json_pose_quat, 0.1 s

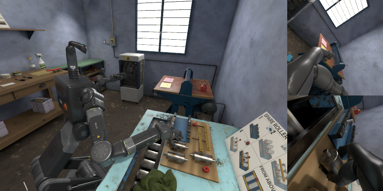R 325 -655 32, 23 -44 -87, 89 45 1, 38, tips 17 21 124, 23 72 125, 6 75 125, -10 40 59, -22 41 53. L 521 143 260, 65 -75 10, -76 -65 4, 96, tips 15 12 123, 21 -106 124, 4 -106 125, -13 -107 122, -28 -104 102. Base. Camera -271 -939 651, 65 64 -42, 71 -70 3
{"right": {"position": [0.325, -0.655, 0.032], "rotation": [0.223, 0.509, 0.821, -0.133], "gripper": 0.038, "thumb": [0.017, 0.021, 0.124], "index": [0.023, 0.072, 0.125], "middle": [0.006, 0.075, 0.125], "ring": [-0.010, 0.040, 0.059], "little": [-0.022, 0.041, 0.053]}, "left": {"position": [0.521, 0.143, 0.260], "rotation": [0.322, 0.616, -0.266, 0.668], "gripper": 0.096, "thumb": [0.015, 0.012, 0.123], "index": [0.021, -0.106, 0.124], "middle": [0.004, -0.106, 0.125], "ring": [-0.013, -0.107, 0.122], "little": [-0.028, -0.104, 0.102]}, "base": [0.000, 0.000, 0.000]}

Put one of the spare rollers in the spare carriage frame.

{"right": {"position": [0.325, -0.655, 0.041], "rotation": [0.222, 0.509, 0.821, -0.135], "gripper": 0.023, "thumb": [0.020, 0.064, 0.106], "index": [0.021, 0.051, 0.118], "middle": [0.005, 0.052, 0.116], "ring": [-0.010, 0.041, 0.057], "little": [-0.021, 0.042, 0.052]}}
